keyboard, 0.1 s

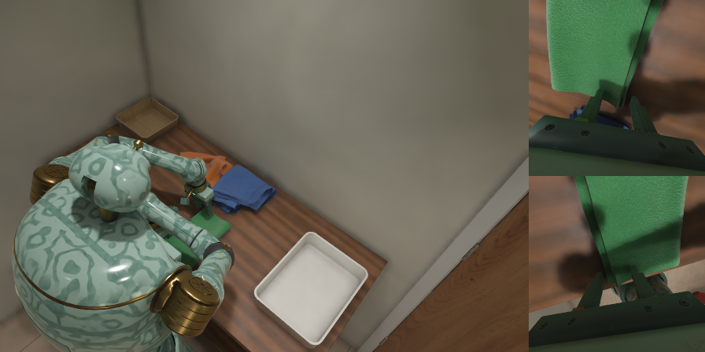R -246 1218 704, 9 98 -16, 78 -17 -61, 47. L -104 1217 883, 17 98 -6, -77 17 61, 47. Base. Camera 1249, 8 75 66, 99 -10 0

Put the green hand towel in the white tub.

R> f3 L> f3
